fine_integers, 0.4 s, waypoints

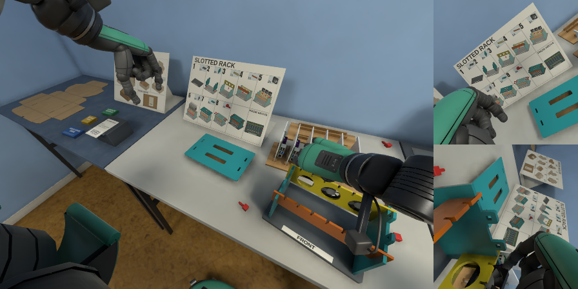R 476 -33 943, 66 -10 -75, 17 99 1, 30, tips 18 14 124, 15 74 125, 6 45 62, -10 43 56, -22 42 51. L 376 358 1125, -1 0 -100, -100 1 1, 36, tips 15 -12 125, 15 -82 125, 6 -44 74, -10 -40 66, -21 -39 59. Base. Head 28 37. Camera 136 41 1289, 62 37 -69, 46 -88 -6
47567,-3303,94306,2138,24072,-609,3012,1821,1440,12448,1505,7364,12536,644,4541,6242,-994,4343,5553,-2193,4220,5074,37554,35812,112522,22125,-22242,-50,3574,1529,-1191,12458,1512,-8163,12535,620,-4367,7408,-980,-4010,6583,-2111,-3946,5933,0,0,0,4862,6418

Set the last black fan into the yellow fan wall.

47478,-3414,93924,2210,24058,-561,1516,1830,3334,12149,1668,5568,12146,648,4462,6318,-1007,4367,5539,-2119,4134,5143,37551,35807,112523,22126,-22242,-49,3574,1535,-1196,12459,1510,-8148,12534,622,-4368,7417,-985,-4002,6582,-2081,-3950,5939,0,5,0,4862,6418
